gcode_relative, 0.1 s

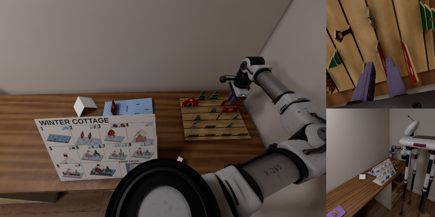R 715 -357 111, -1 1 -100, 100 -3 -1, 18. Base. Head 0 53. Camera 244 0 667, 61 0 -80, 0 -100 0

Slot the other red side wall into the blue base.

G91 G1 X0.1 Y-5.1 Z-5.9 A-0.1 B0.0 C0.6 S17.8
